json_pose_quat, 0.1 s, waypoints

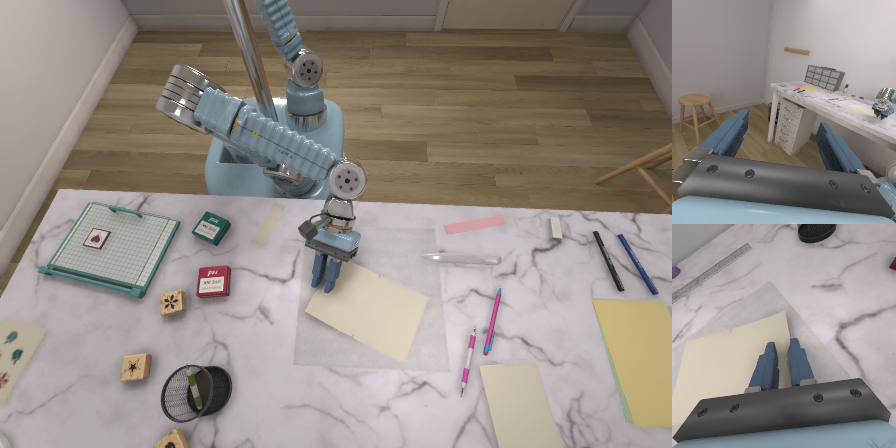R 208 -577 23, -18 -72 -67, -92 36 -14, 20. L 342 292 203, 67 -73 -7, -74 -68 -2, 94. Camera 270 -743 651, -7 43 -90, 100 7 -4
{"right": {"position": [0.208, -0.577, 0.023], "rotation": [0.297, 0.489, -0.771, 0.281], "gripper": 0.020}, "left": {"position": [0.342, 0.292, 0.203], "rotation": [0.268, 0.667, -0.300, 0.627], "gripper": 0.094}}

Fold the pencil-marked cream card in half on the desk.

{"right": {"rotation": [0.288, 0.484, -0.774, 0.290], "gripper": 0.014}, "left": {"position": [0.342, 0.293, 0.203]}}
